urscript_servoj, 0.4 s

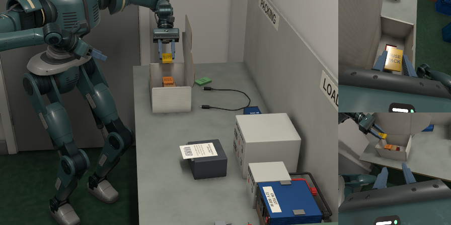R joints 88 74 -84 133 -67 42 -24, 371 -110 272, 21 79 -58, 97 -25 0, 40. L joints -10 68 4 139 -110 56 2, 388 225 168, 53 -49 -69, -67 -74 1, 41. Torso joints 356. Base. Camera 1736 -1142 1013, -60 62 -50, 72 70 0
servoj([1.5427, 1.2841, -1.4586, 2.3154, -1.1716, 0.7322, -0.4259]) # right
rq_move(163) # right
servoj([-0.1666, 1.1792, 0.0750, 2.4173, -1.9252, 0.9812, 0.0324]) # left
rq_move(160) # left
set_torso([0.356])
set_base([0.000, 0.000, 0.0000])

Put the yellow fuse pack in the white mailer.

servoj([1.5422, 1.2844, -1.4585, 2.3152, -1.1708, 0.7317, -0.4270]) # right
servoj([-0.1577, 1.1479, 0.0265, 2.4040, -1.9832, 0.9593, 0.0406]) # left
rq_move(165) # left
set_base([0.000, 0.000, 0.0001])
